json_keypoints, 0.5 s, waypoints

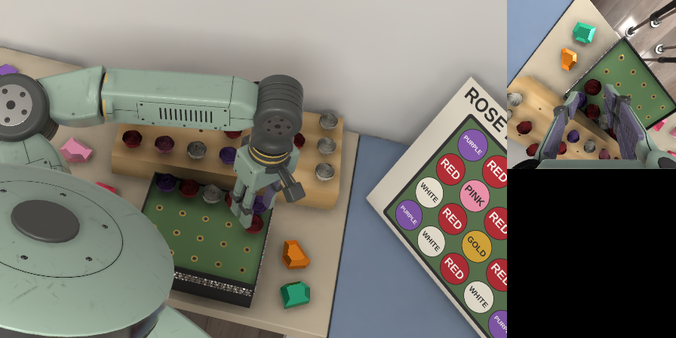R 599 -11 134, 0 0 -100, -92 39 0, 42. Base. Camera -137 -300 1261, 56 23 -79, 54 -83 13
{"arm": {"points": [598.8, -11.0, 254.3, 627.8, -23.3, 134.5, 570.7, 1.2, 134.2]}, "base": [0.0, 0.0, 0.000]}

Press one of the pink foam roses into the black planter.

{"arm": {"points": [724.8, 138.7, 274.6, 753.9, 127.8, 154.6, 695.6, 149.2, 154.6]}, "base": [-0.1, 0.1, 0.000]}
